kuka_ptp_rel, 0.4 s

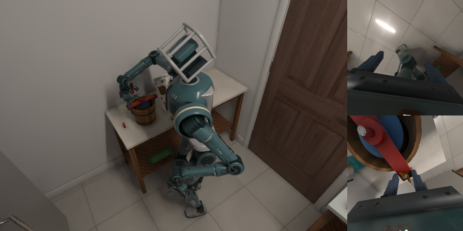R joints 86 66 -97 106 -95 80 34, 432 -325 971, 1 0 -100, -12 99 0, 36. L joints -45 19 6 127 20 -80 50, 159 302 753, 3 -2 -100, 69 -72 4, 110. Torso joints 467. Base. Camera 185 912 1939, -5 -74 -68, -99 12 -6

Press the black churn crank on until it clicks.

R: PTP_REL {A1 3.26, A2 0.70, A3 2.52, A4 0.97, A5 2.80, A6 4.90, A7 -0.14}
